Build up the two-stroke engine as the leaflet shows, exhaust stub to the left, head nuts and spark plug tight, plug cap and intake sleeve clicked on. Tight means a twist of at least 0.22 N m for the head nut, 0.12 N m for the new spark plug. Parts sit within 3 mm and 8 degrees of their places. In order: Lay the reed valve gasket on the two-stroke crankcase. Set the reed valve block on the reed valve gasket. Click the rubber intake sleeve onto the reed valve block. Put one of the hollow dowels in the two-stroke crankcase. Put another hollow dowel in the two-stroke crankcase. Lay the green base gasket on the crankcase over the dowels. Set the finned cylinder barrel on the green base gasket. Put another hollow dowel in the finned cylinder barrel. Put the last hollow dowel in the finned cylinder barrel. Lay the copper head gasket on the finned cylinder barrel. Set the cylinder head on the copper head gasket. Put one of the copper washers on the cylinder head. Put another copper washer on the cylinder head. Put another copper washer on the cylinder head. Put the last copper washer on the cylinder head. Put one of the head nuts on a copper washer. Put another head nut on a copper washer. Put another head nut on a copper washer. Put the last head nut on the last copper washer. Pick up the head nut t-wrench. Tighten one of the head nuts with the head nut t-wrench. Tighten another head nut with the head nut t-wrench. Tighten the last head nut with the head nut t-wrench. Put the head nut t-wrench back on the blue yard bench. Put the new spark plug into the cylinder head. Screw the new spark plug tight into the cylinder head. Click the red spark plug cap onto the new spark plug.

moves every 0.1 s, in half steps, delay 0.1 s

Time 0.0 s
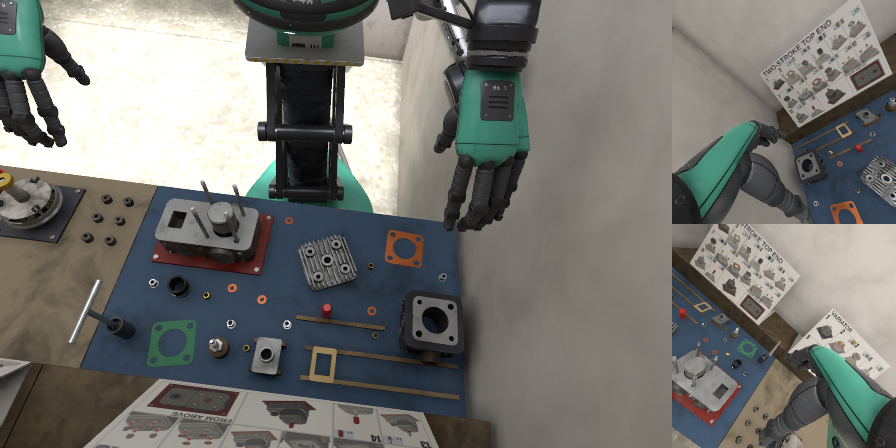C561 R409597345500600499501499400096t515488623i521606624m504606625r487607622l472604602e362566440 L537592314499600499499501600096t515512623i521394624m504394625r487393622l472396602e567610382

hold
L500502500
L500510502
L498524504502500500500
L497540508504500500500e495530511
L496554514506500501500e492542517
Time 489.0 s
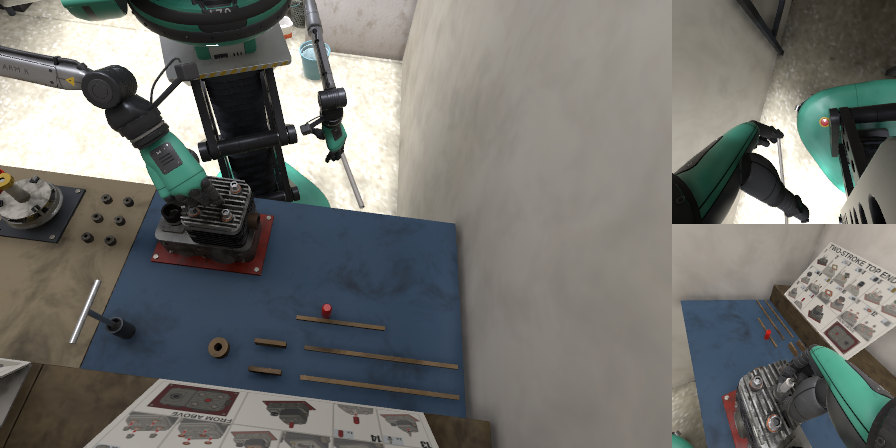C561 R451640338522597513553499415003t505535623i518561626m506546563r490543556l478542551e343576362 L497723443456576548439436546096t515512623i521394624m504394625r487393622l472396602e485633505

R500500498500456500500t507512497i501488496
R500500498500456500500t498500499i500501500
R502500500500472498500t497500499i500501500
R502500500500490498500t497499499i500501500
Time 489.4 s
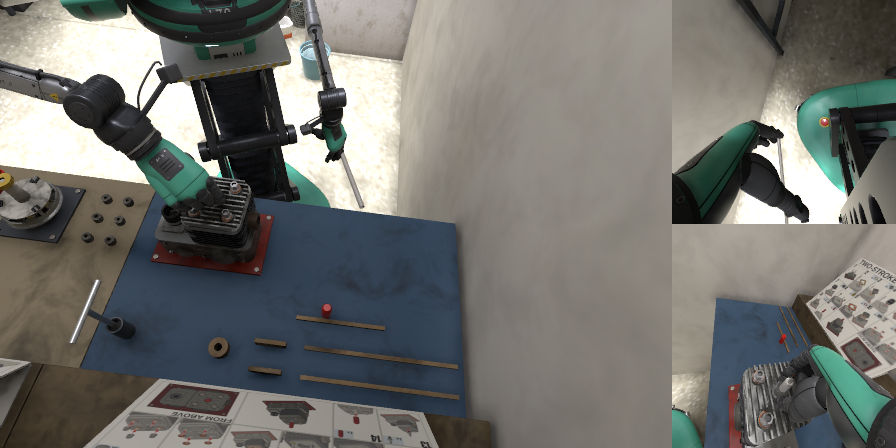C561 R451640337516597519577500436007t507532623i518563626m506546563r490543556l478542551e343576362 L497723443456576548439436546096t515512623i521394624m504394625r487393622l472396602e485633505

Rt498499499i500501499
Rt501495500i500505500m500499502r500499501l500499501
Rt506495501i499504500m500499505r500497503l500500503
Rt507497502i498502500m500500506r500498506l500499503
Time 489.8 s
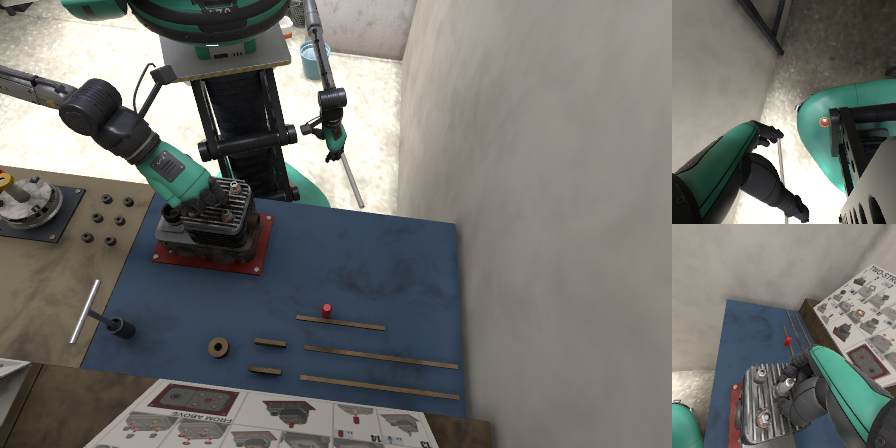C561 R451640337517597519578499437012t506529623i518566626m506545564r490542557l478541552e343576362 L497723443456576548439436546096t515512623i521394624m504394625r487393622l472396602e485633505

R500496500t507500501i498499499m500500506l501498506
R500480500e498488502
R500462500i499499500r500500502l500500503e497484508
R500444502t501500500m500500502r500500502l500500502e497484508
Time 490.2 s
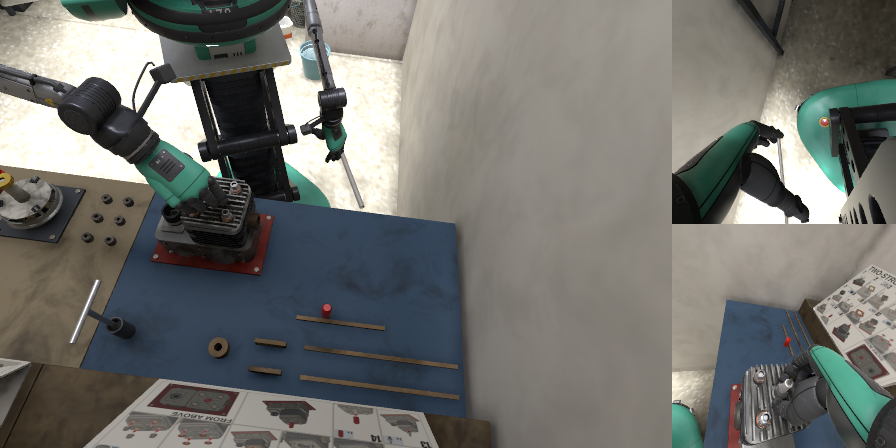C561 R451637337517597519578499437013t514527624i516566625m506544570r490540562l478539558e342574363 L497723443456576548439436546096t515512623i521394624m504394625r487393622l472396602e485633505

R500436502t501500500m500500502e495480509
R500444500m500500502r500500502
R504462497m500500502r500500502l501500501
R518484486500498502500
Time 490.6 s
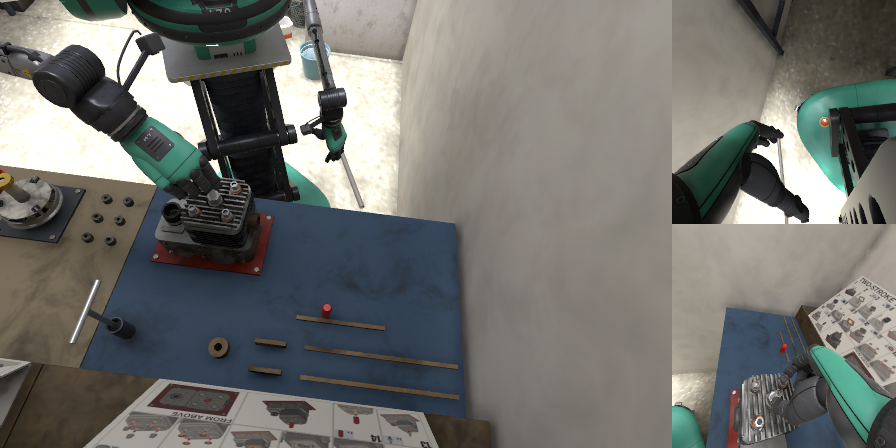C561 R451625338517597519578499437013t515527624i515566626m506544572r490540565l478539559e342571364 L497723443456576548439436546096t515512623i521394624m504394625r487393622l472396602e485633505

R532502474496494503500t500499500i500501500
R551520460494492503500m500499501
R567536448491490505500t500498500i500502500
R583548436491488507500
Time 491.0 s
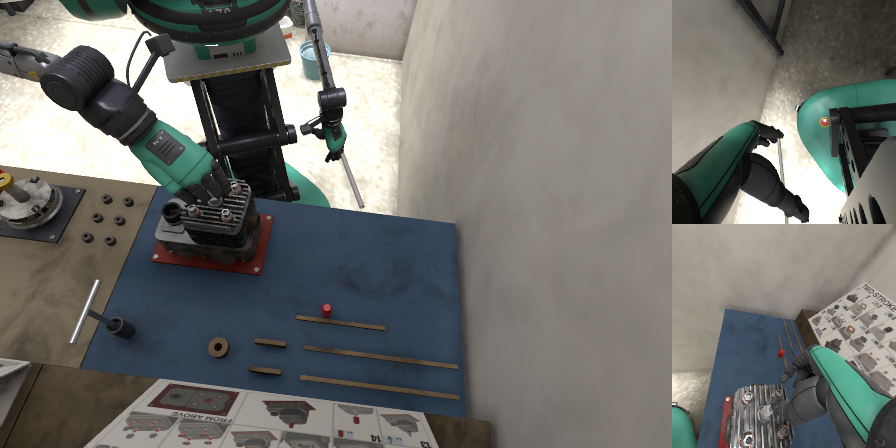C561 R459627331514598517580499440014t514527624i515567626m506544574r490540566l479539560e353569356 L497723443456576548438436546096t515512623i521394624m504394625r487393622l472396602e485633505

R592554427489486507500t501498500i500502500e614504444
R598556424487484506500
R598558424485484506500t501498500i500502500
R598558424485486504500t500499500
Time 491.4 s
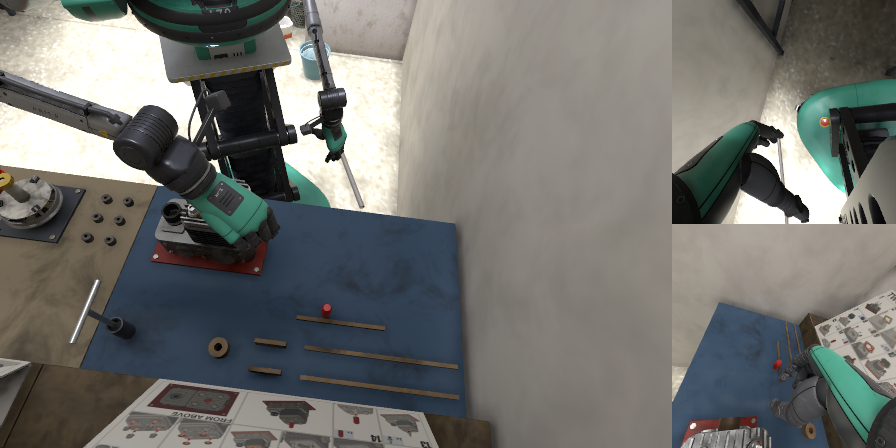C561 R478638315506599511587500450017t515525624i515569626m506543574r490540566l479539560e378573345 L497723443456576548439436546096t515512623i521394624m504394625r487393622l472396602e485633505

R596558423487486504500t500498500i500502500
R587560430487488504500e621556497
R574564443487490504500e608556509
R549570460490492503500e583556514
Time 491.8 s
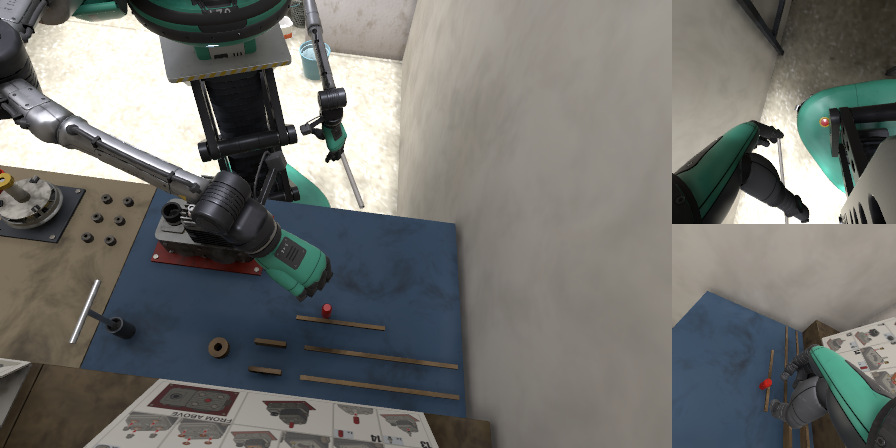C561 R498651300501600504591501459019t515523624i515571626m506543574r490540566l479539560e404585344 L497723443456576548439436546096t515512623i521394624m504394625r487393622l472396602e485633505

R527576477
R510562487
R502544496
R498522498
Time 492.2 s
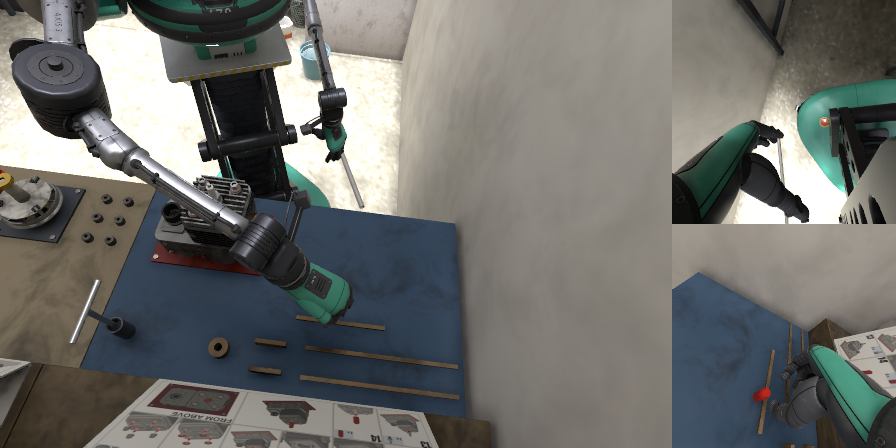C561 R503665296500600501592501461020t515523624i515571626m506543574r490540566l479539560e412595347 L497723443456576548439436546096t515512623i521394624m504394625r487393622l472396602e485633505

R500508500
hold
hold
hold
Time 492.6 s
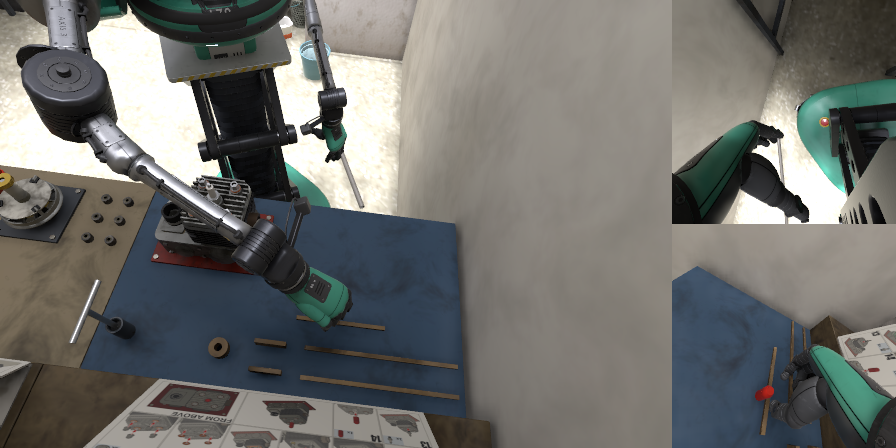C561 R503667296500600500592500461020t515523624i515571626m506543574r490540566l479539560e412595347 L497723443456576548439436546096t515512623i521394624m504394625r487393622l472396602e485633505

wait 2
R502512502500498500500
R503528506
R503538506498498500500
R504536502
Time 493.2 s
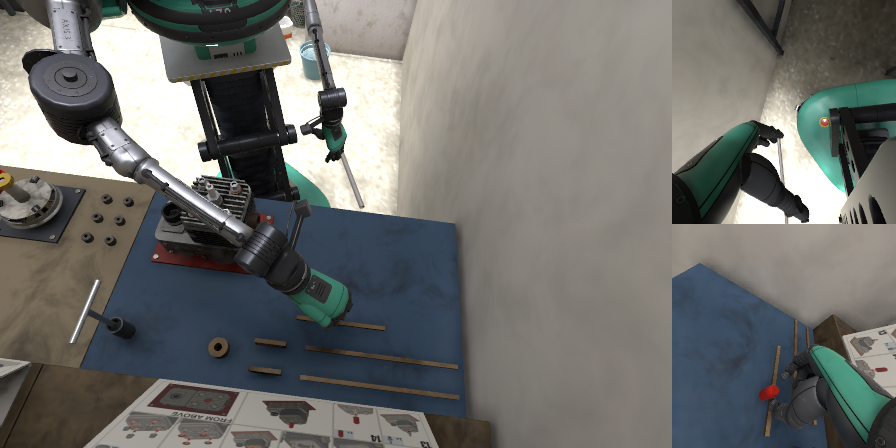C561 R503672297500600500593500462020t515523624i515571626m506543574r490540566l479539560e413598348 L497723443456576548439436546096t515512623i521394624m504394625r487393622l472396602e485633505

R502532500
R500524502
R500512500
hold
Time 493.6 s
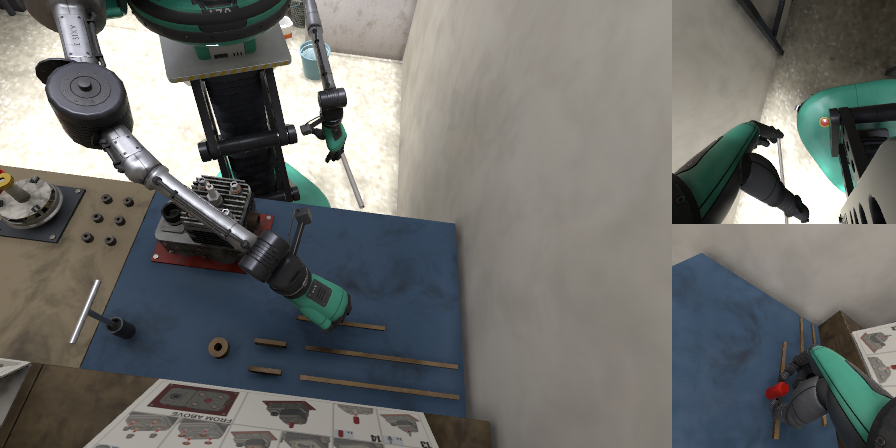C561 R504677297500600499593500463020t515523624i515571626m506543574r490540566l479539560e415602349 L497723443456576548439436546096t515512623i521394624m504394625r487393622l472396602e485633505

R500500500
Rt500503500i500496500
Rt500505500i500494500
Ri500494500
Rt500504500i500494500
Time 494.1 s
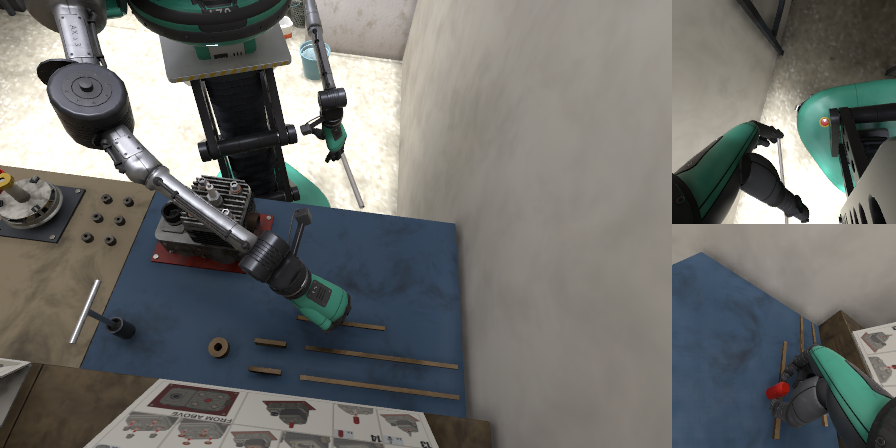C561 R504677297500600499593500462014t515526624i515567626m506543574r490540566l479539560e415602350 L497723443456576548439436546096t515512623i521394624m504394625r487393622l472396602e485633505

Rt500504500i500494500
Ri500494500
Rt500504500i501493500
Rt500502499i501495498
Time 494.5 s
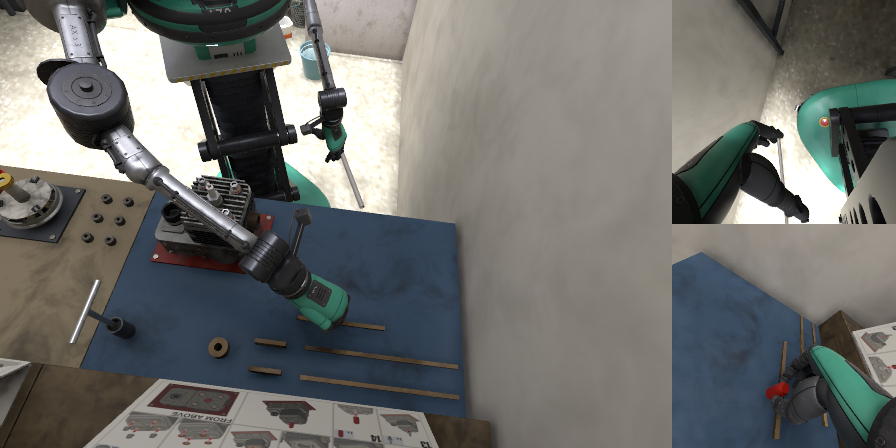C561 R504677297500600499593500462008t515529624i515562626m506543574r490540566l479539560e415602350 L497723443456576548439436546096t515512623i521394624m504394625r487393622l472396602e485633505

Rt500507498i501492497m500500498r500500499l500500498
Rt501512497i502489496m500500497r500500497
Rt501513497m500500497l501500497
Ri502489497m500500497r500500497
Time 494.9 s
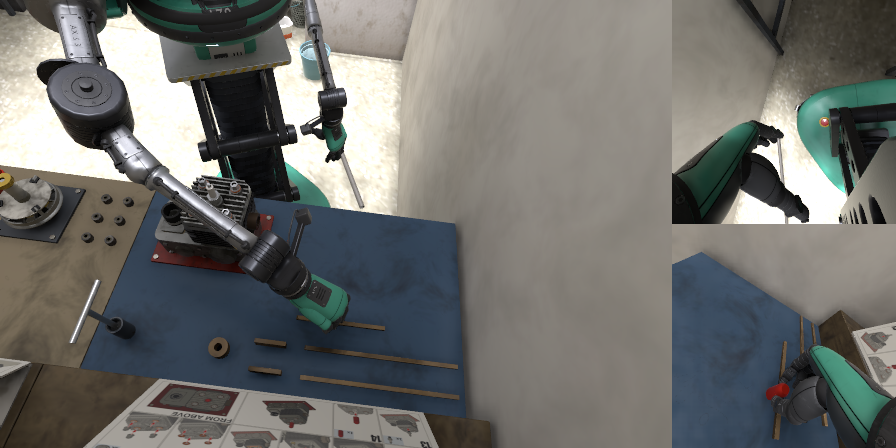C561 R504677297500600499593500462007t515530624i516560626m506543572r490540564l479539558e415602350 L497723443456576548439436546096t515512623i521394624m504394625r487393622l472396602e485633505

Ri501488496m500500497r500500497l501501497
Rm500500497
Rm500500497r500500497l500500498
R500496500m500500497r500501497l500500498
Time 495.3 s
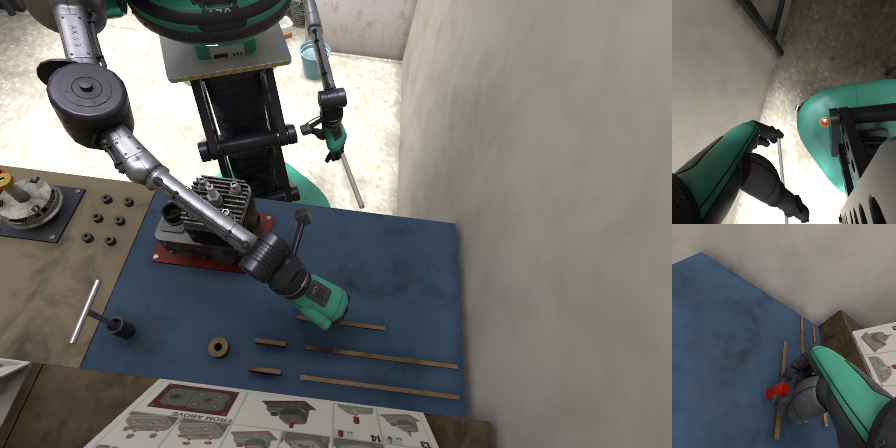C561 R504677297500600499593500462007t515530624i516560626m507543568r490540561l479540555e415602350 L497723443456576548439436546096t515512623i521394624m504394625r487393622l472396602e485633505

R500482502
R496464503m500500497r500501498l500501498e486470486
R484446512500498500500e462454479
R469434522500494500500e438444476
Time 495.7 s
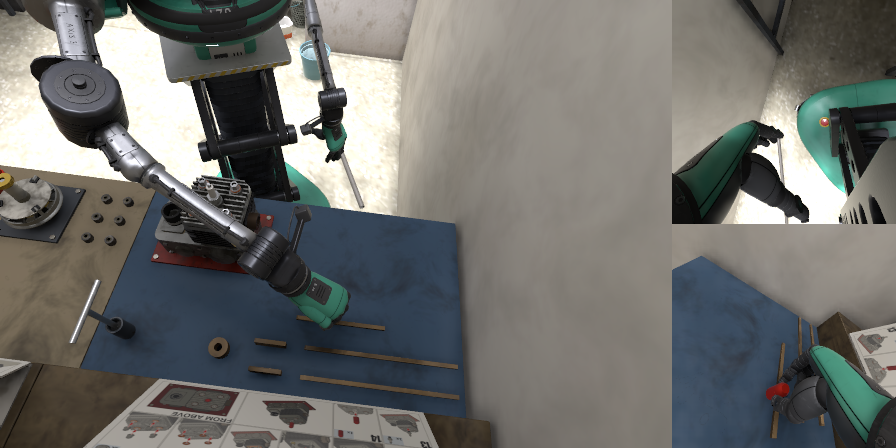C561 R503672297500600499593500463007t515530624i516560626m507544565r490541558l478541553e411596347 L497723443456576548439436546096t515512623i521394624m504394625r487393622l472396602e485633505

R447426538502492500500m500501498r500501499l500501499e412436477
R431422552502490500500e397432483
R424418559502488500500e392434494
R424414561502488502500r500501499
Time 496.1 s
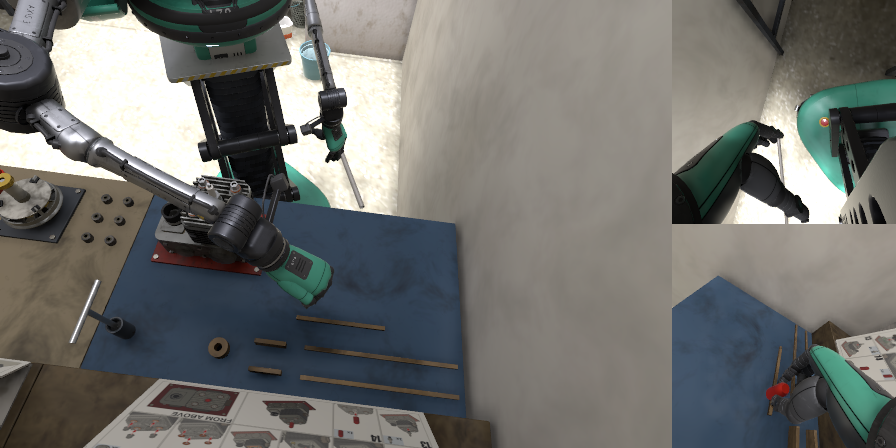C561 R491656306501600499595499468007t515530624i516560626m507545563r490542557l478542551e391582343 L497723443456576548439436546096t515512623i521394624m504394625r487393622l472396602e485633505

R422414563502488502500
R422416563502488502500
R422416561502488502500
R422414561504488500500e411466535
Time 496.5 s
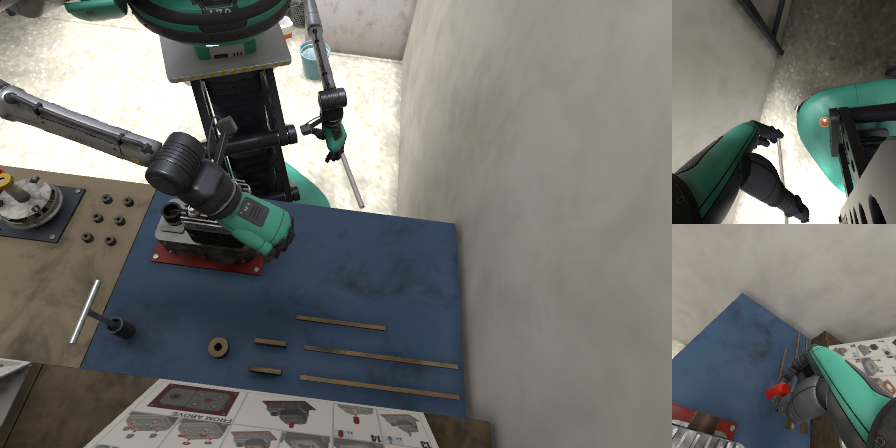C561 R475639319500600498597499476007t515530624i516560626m507545563r490543556l478542551e369573348 L497723443456576548439436546096t515512623i521394624m504394625r487393622l472396602e485633505

R422416559504488500500
R426420557502488502500
R435430550502490502500
R446444542502492502500
